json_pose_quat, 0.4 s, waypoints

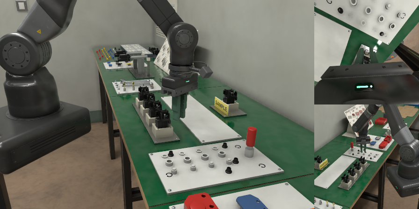R 258 -400 97, -2 1 -100, -98 17 2, 16. Base. Camera -393 -738 406, 79 50 -35, 54 -84 0
{"arm": {"position": [0.258, -0.400, 0.097], "rotation": [0.004, 0.643, -0.766, -0.009], "gripper": 0.016}, "base": [0.000, 0.000, 0.000]}

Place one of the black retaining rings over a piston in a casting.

{"arm": {"position": [0.349, -0.289, 0.104], "rotation": [-0.003, 0.771, -0.636, -0.020], "gripper": 0.012}}
